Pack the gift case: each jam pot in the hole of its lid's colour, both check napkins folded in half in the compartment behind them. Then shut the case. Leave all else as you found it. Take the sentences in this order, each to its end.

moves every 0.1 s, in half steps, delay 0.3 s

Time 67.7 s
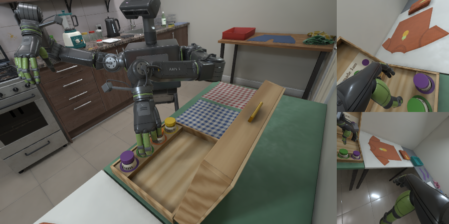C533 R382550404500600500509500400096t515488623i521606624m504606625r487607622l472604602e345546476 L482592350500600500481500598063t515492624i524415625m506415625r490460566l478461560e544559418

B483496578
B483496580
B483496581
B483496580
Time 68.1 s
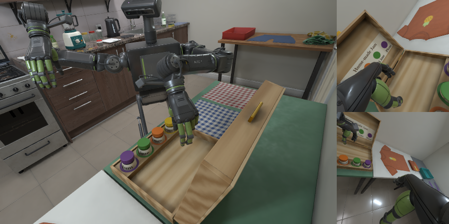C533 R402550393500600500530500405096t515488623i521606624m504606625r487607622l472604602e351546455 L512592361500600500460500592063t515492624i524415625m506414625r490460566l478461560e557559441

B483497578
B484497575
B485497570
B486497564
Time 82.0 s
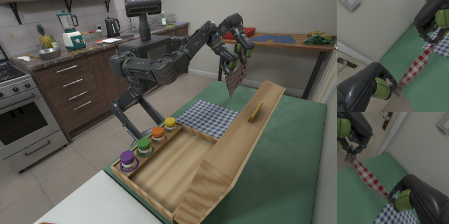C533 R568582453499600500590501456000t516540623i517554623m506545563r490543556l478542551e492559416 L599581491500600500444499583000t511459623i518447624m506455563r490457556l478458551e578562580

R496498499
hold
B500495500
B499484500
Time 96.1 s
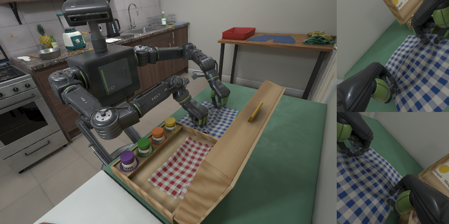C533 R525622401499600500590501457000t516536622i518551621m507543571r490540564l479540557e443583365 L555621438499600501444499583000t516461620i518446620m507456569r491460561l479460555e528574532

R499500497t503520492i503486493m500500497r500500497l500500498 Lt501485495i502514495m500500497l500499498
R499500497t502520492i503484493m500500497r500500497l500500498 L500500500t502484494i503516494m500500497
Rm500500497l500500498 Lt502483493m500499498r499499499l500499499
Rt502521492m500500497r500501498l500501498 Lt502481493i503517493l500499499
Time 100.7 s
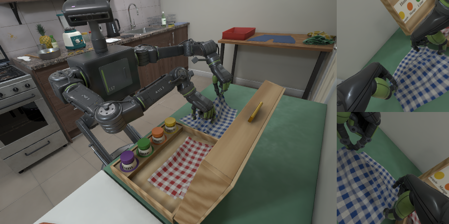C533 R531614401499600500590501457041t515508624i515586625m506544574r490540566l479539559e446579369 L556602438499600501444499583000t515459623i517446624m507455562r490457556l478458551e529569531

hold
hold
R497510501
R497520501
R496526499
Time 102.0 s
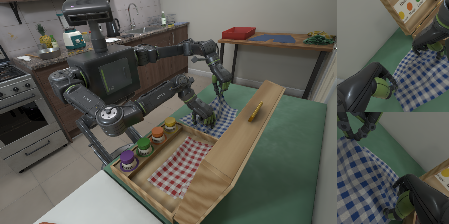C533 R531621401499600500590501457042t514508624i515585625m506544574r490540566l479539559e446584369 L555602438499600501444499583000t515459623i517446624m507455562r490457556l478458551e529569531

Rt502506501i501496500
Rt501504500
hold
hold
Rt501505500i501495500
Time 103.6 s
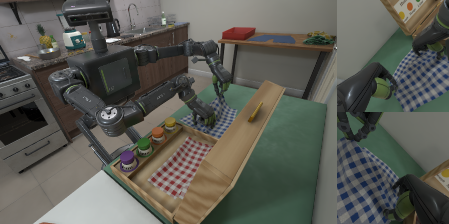C533 R531621401499600500590501457035t514509624i515574625m506544572r490541564l479539558e446584369 L555602438499600501444499583000t515459623i517446624m507455562r490457556l478458551e529569531

R502512494t503525493i501490497m500500497l501501498
Rt503518495i501492498m500500497r499500497l500500498
Rt502516496i501492498m500500497l500500498
Rm500500497r500501497l500500498
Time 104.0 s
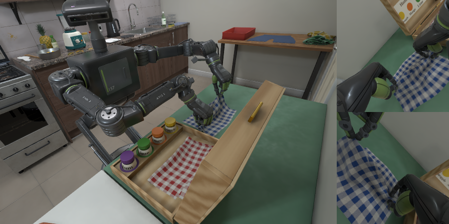C533 R531622402499600501590502457000t515534621i518550619m506544568r491540561l480539555e446584370 L556602438499600501444499583000t515459623i517446624m507455562r490457556l478458551e529569531

R499500496t502514496i501493498m500500497r500501498l500501498
R499488496t502513497i501494499m500501498r500501498
R495468496r500501499l500501499e502476494
R490450499m500501499l500501499
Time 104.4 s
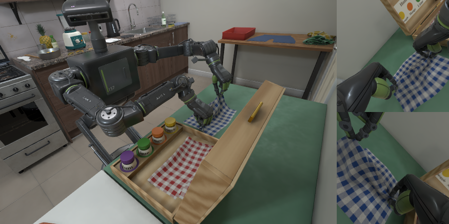C533 R531622402499600501590501457000t515536622i518550621m506544564r490541558l479540552e446584369 L556602438499600501444499583000t515459623i517446624m507455562r490457556l478458551e529569531

R484436498i501492498r500501499
R484428498r499501499
R487440500t501510497r499501499
R489460500t502511497
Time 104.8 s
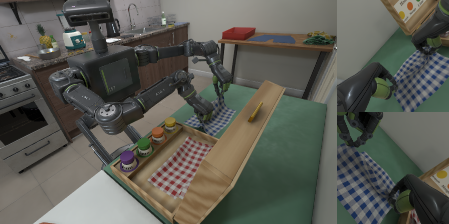C533 R530613401499600500590501456000t515537623i518551623m506545563r490542557l478541551e446579368 L556602438499600501444499583000t515459623i517446624m507455562r490457556l478458551e529569531

R494476500r500501500
R496486499
hold
R496496501t502512496i501491497
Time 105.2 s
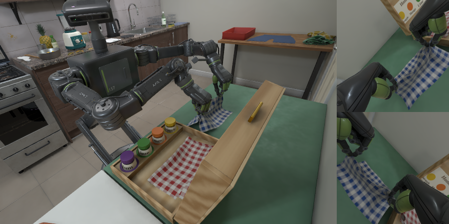C533 R528603401499600500590501457000t515537623i518551623m506545563r490542556l478541551e446574367 L556602438499600501444499583000t515459623i517446624m507455562r490457556l478458551e529569531

hold
hold
R498498499
hold
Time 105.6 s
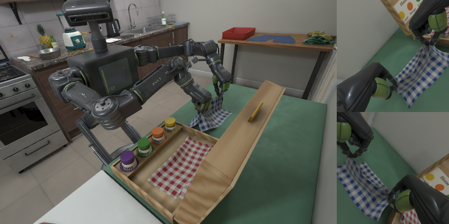C533 R528603401499600500590501457000t515537623i518551624m506545563r490543556l478541551e446574367 L556602438499600501444499583000t515459623i517446624m507455562r490457556l478458551e529569531

hold
R498474499 L498472499
R496446499 L498444499
R496416494 L496416494
R493406485 L493406483
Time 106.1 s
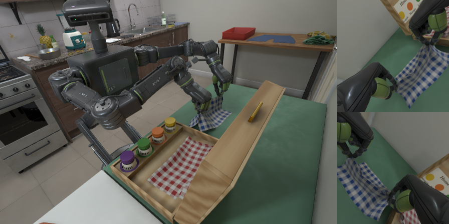C533 R528602401499600500590501457000t515537624i518551624m506545563r490543556l478541551e446573367 L556602438499600501444499583000t515459623i517446624m507455562r490457556l478458551e529569530

R486426450e485456482 L486426448
R480462412 L480460412500498500500
R476486389 L477486390
R474498389500498500500 L476498388
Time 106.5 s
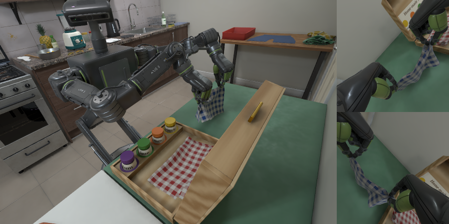C533 R527585399499600500590501457000t515537624i518551624m506545563r490543556l478541551e446563366 L555584435499600500444500583000t515459623i517446624m507455562r490457556l478458551e531563522

R473498391 L476498389499498497500e503486397
R474500393e451506459 L475498391e495484401
R472500393 L474500393
R472498393499500497500 L472500393
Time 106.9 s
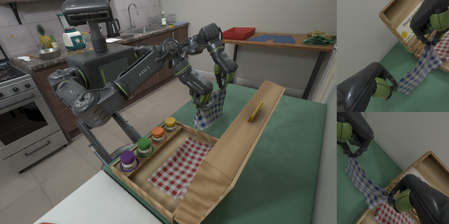C533 R522583376499600501591501458000t515537624i518551624m506545563r490543556l478541551e435565356 L551582412499600501443499582000t515459623i517446624m507455562r490457556l478458551e534560500

R470504398 L471506396
R468506404498498499500 L471506403498498499500
R467508414 L468508412
R466510422 L466510422
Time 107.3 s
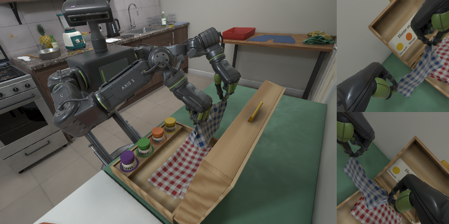C533 R517583353500600500591500458000t515537624i518551624m506545563r490543556l478541551e425566349 L546582389500600501443499582000t515459623i517446624m507455562r490457556l478458551e530558479

R466510428 L464512428e463494432
R467512433 L465512432
R465514437 L465512437
R465518443 L464518445
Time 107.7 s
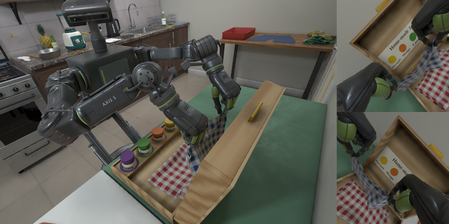C533 R509586334500600500591500459000t515537624i518551624m506545563r490543556l478541551e417568345 L539585370499600500442499581000t515459623i517446624m507455562r490457556l478458551e522557462

R467526473 L465528473
R468536506e460518488 L469536504
R469538527e457522489 L470540525
R467540533 L467538533
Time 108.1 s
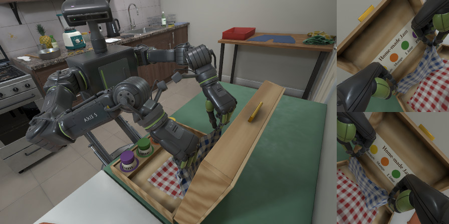C533 R502590320500600500591500459000t515537624i518551624m506545563r490543556l478541551e410571342 L531589356500600500442499581000t515459623i517446624m507455562r490457556l478458551e515558451

R465540532 L463540532
R462542529 L463540532
R461542531502500501500 L463542532e515520522
R463540533 L463540532e514514520
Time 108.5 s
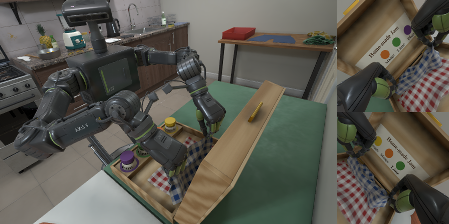C533 R495599325500600499591499459000t515537624i518551624m506545563r490543556l478541551e400577340 L524597361500600500442500581000t515459623i517446624m507455562r490457556l478458551e520563457

R465540534 L463540533
R465540532 L463540532
R469536527 L468536529
R476526521 L475528523
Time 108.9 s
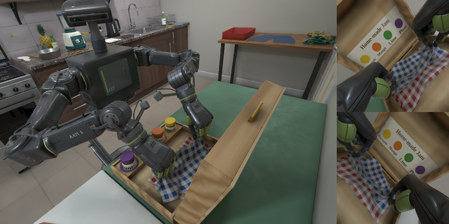C533 R487608332500600500591500459000t515537624i518551624m506545563r490543556l478541551e391581340 L516607367500600500442500581000t515459623i517446624m507455562r490457556l478458551e523567462

R486514514 L486514514
hold
hold
R499496502
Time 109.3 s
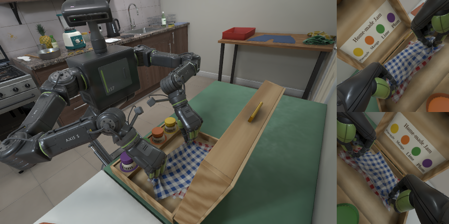C533 R481615336500600500591500458000t515537624i518551624m506545563r490543556l478541551e385584340 L510614372500600500442500581000t515459623i517446624m507455562r490457556l478458551e524571464

hold
hold
L501496504
R502498505 L502498505
hold
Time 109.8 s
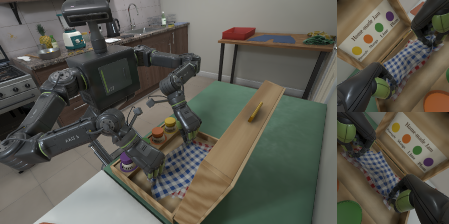C533 R481615337500600500591500458000t515537624i518551624m506545563r490543556l478541551e385584340 L510614372500600500442500581000t515459623i517446624m507455562r490457556l478458551e524571464

hold
R499496502
hold
R497496503t501511497i500494497m500500501l500500501
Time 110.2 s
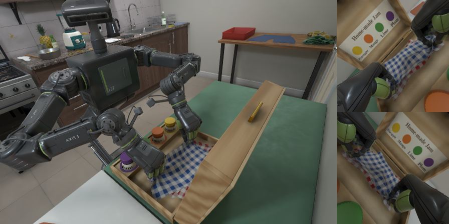C533 R481615337500600500591500458000t515537624i518551624m506545563r490543556l478541551e385584340 L511615373500600500442500581000t515459623i517446624m507455562r490457556l478458551e524571465

R494496506t501501499i499504500m500500502r500499504l500500503 L498498506
R492496510t500490501i498516502m500500506r500497508l501498507 L495498507
R492496510t500485501i498519502m500499506r500498505l500498504
R490496509t500486501i498516501m500499505l500499502 L498498506
R491496507t500493500i499507500r500500502l500500502 L497498508
R490494509i500502500m500500502r500499503 L497498508
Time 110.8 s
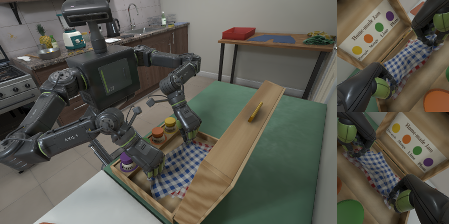C533 R480615338500600500591500458005t515532624i516560625m506545567r490541562l479540556e384584340 L510615373500600500442500581000t515459623i517446624m507455562r490457556l478458551e524571465

R490492511m500500502r500500502 L498498506
R491480507m500500502r500500502l501500501 L496498505
R496462501m500500502l501500501 L495498507
R499450496m500500502 L497498508
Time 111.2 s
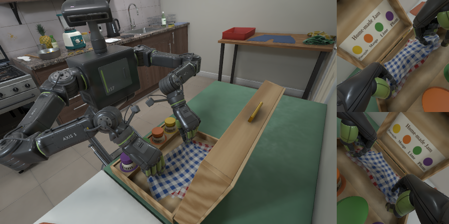C533 R478614340500600500591500458020t515522624i515571625m506544571r490540565l478539558e382584340 L510615374500600500442500581000t515459623i517446624m507455562r490457556l478458551e525571465

R501454496 L498498506
R501468498 L498498506
R501484503
hold
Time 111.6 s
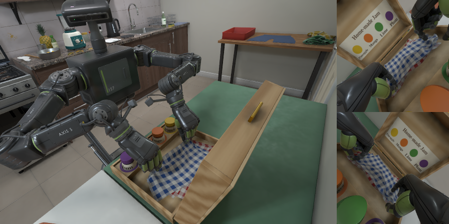C533 R477607339500600500591500458020t515522624i515571626m507544573r490540566l479539559e383581339 L509615375500600500442500581000t515459623i517446624m507455562r490457556l478458551e525572466

hold
R499498502
hold
L499496502500502500500t501490497
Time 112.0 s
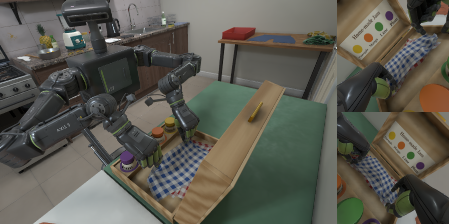C533 R477604339500600500591500459020t515522624i515571626m507544574r490540566l479539559e384580339 L509615375500600500442500581000t515459623i517446624m507455562r490457556l478458551e525572466

L503486499501506498500t501494498i501507497m500500502r500501502l500501501
L506476496499512496500t500503500i499499500m500501506r500502506l500501503
L509474493500520494500t500508501i499493501m500503508r500503507l501503506
L513478488501526492500t500509502i499491502m499501508r500501507l501502507
L515486482500530489500t500506501
L516494478500532489500m500500502r500499503
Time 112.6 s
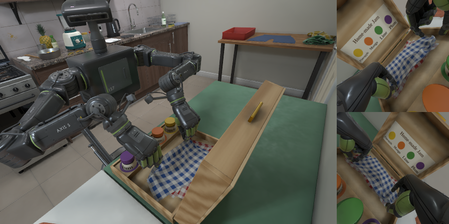C533 R477604339500600500591500459020t515522624i515571626m507544574r490540566l479539559e384580339 L510611374503600501449501586000t515462623i516445624m507456568r490460561l478460554e525570466

L518500479500534489500m500500502
L518502479500534489500r500500501e498500495
L518502479500534487500e496496492
L519502477498534487500
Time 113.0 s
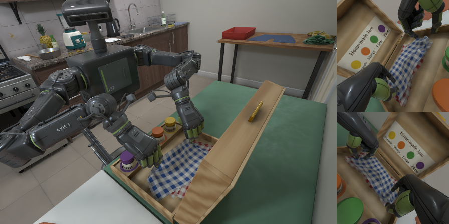C533 R477604339500600500591500459020t515522624i515571626m507544574r490540566l479539559e384580339 L514610369511599500471504596005t515467624i516439626m506457573r490460566l479461559e525569466

L516504478500534489500
L516502478500534489500
L518502479500534487500
L518502479500534487500
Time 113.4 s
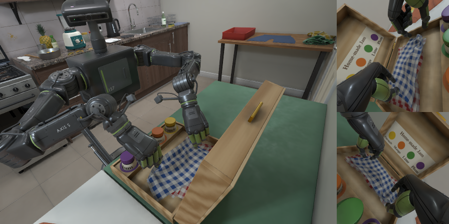C533 R477604339500600500591500459020t515522624i515571626m507544574r490540566l479539559e384580339 L518611364519598496497505600005t515467624i516439626m506457574r490460566l479461559e524569464

L518502479500534489500
L518502479500532489500
L518504479500532489500
L517508481500532489500
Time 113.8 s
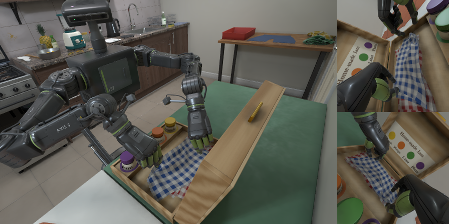C533 R477604339500600500591500459020t515522624i515571626m507544574r490540566l479539559e384580339 L522612358525596491522503597005t515467624i516439626m506457574r490460566l479461559e522571460

L514516486500524489500
L512524491500516494500
L508526494
L504524499501502498500
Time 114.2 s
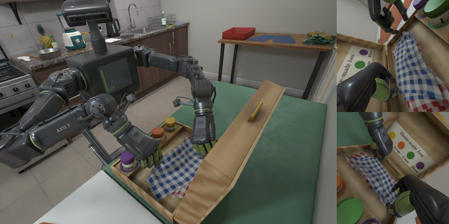C533 R477604339500600500591500459020t515522624i515571626m507544574r490540566l479539559e384580339 L526614353530594485543501590005t515467624i516439626m506457574r490460566l479461559e518573456

L499514502
hold
L501506504500500500500
hold
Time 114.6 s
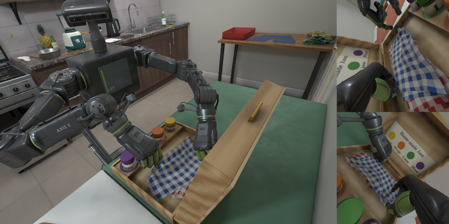C533 R477604339500600500591500459020t515522624i515571626m507544574r490540566l479539559e384580339 L527618352530594484546500589005t515467624i516439626m506457574r490460566l479461559e517575454

hold
L499506510
L497504516
L495504520i500499499
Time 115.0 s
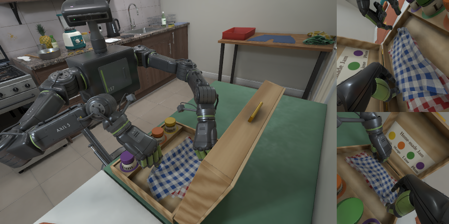C533 R477604339500600500591500459020t515522624i515571626m507544574r490540566l479539559e384580339 L527618352530594484546501589005t515467624i516439626m506457574r490460566l479461559e517576454

L495504520i500500499
L495502520e511492512
L495498520t501500500e511492512
L498484518t501495499i501505499m500500499r500500499
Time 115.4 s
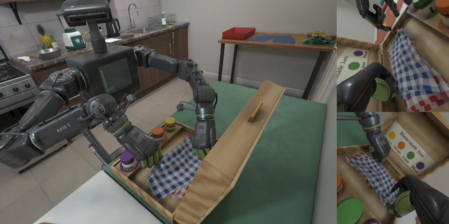C533 R477604339500600500591500459020t515522624i515571626m507544574r490540566l479539559e384580339 L526618354530594484546501589005t514467624i515438625m506456574r490460566l479461559e519576457

L498466516499496502500t502490497i502510497m500500497r500500497l500500498
R499496502 L498452518499488504500t502487496i502512496l501500497
L494448523500480506500t500505501i499496501m500500501r500500501l500500501
L495452526499478508500i498492503l500500502
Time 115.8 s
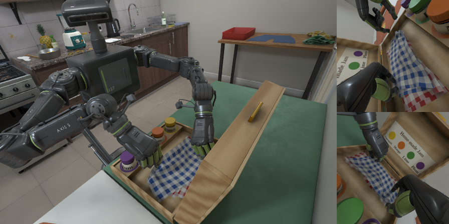C533 R477604339500600500591500459020t515522624i515571626m507544574r490540566l479539559e384580339 L526615358530594484545500589000t515462623i516443624m506456573r490460565l479461559e522573460

L496458522499478508500
L498468516500482506500
L496478511501490504500
L497488508
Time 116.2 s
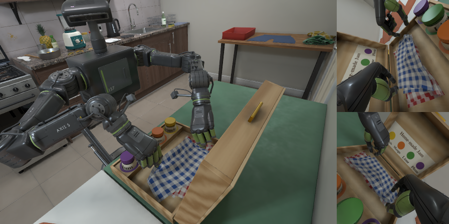C533 R477604339500600500591500459020t515522624i515571626m507544574r490540566l479539559e384580339 L525606362527595488531503595004t515466624i515439625m506456574r490460566l479461559e524568465

L499494504500498500500
hold
hold
R500490494502502494500 L504492508496494505500t500507500i500494500
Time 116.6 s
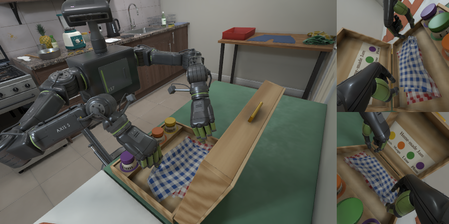C533 R477604339500600500591500459020t515522624i515571626m507544574r490540566l479539559e384580339 L524603363526596490526503597005t515467624i515439625m506456574r490460566l479461559e525567465

R500484483504502489500 L509486512492488510500t500510500i500490500
R500478477507504487500 L514482515488482515500e513498528
R499476472507504486500 L515478518485478518500
R499472466509504482500 L519474519483476519500
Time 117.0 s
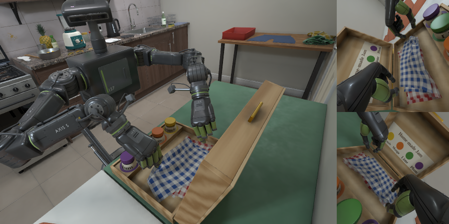C533 R478603337504600501591497458020t515522624i515571626m507544574r490540566l479539559e382580339 L525602364523597488521506598013t515473624i516434625m506456574r490460566l479461559e526567467

R500470464510506478500 L519474519483474519500
R501466460510506478500 L516474521482474521500
R500468460510506478500 L516476521482474521500
R499468461510506478500 L518476521484474522500
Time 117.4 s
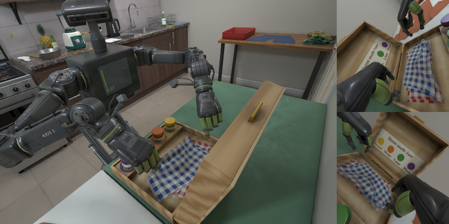C533 R478597330517598508588488454020t515522624i515571626m507544574r490540566l479539559e377580340 L529597367513597480502520598020t515477624i515429626m506456574r490460566l479461559e529567475

R501468462510506478500 L518476521484474520500
R501468460510508478500e485494501 L516476521483474519500
R502468458510508478500e487498502 L518476521482474521500
R508466454510506478500 L519474519484474522500
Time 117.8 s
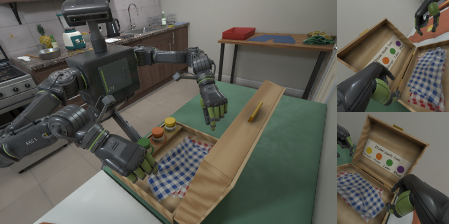C533 R479590321533593514583478449020t515522624i515571626m507544574r490540566l479539559e373580340 L532592371503595469479531593020t515477624i515429626m506456574r490460566l479461559e531570483

R517466453510504478500 L519474517484476520500
R524468451507504481500 L522476516483476519500
R528468451506506483500 L525474513482474521500e503504522
R534468453505504487500 L530470511484474522500e502502513
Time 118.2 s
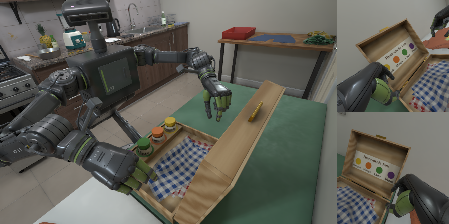C533 R481583311549585519576469443020t515522624i515571626m507544574r490540566l479539559e374580340 L535587374495590457457537582020t515477624i515429626m506456574r490460566l479461559e533572489

R538470454503504491500 L535468504484474520500e500502500
R541474457502502494500 L549468492485476518500
R543478462 L561464477486480516500
R541482468 L568468463492486510500
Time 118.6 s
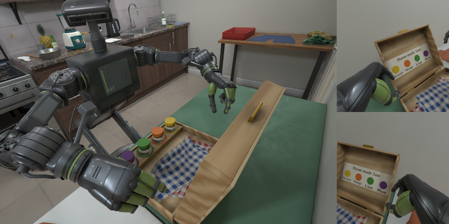C533 R488577300558579521571464440020t515522624i515571626m507544574r490540566l479539559e384580339 L542581375491583445436538567020t515477624i515429626m506456574r490460566l479461559e533573492

R535484472 L567472456497494503500
R526486480 L549478462
R517488487 L531484477
R508492494 L517490489
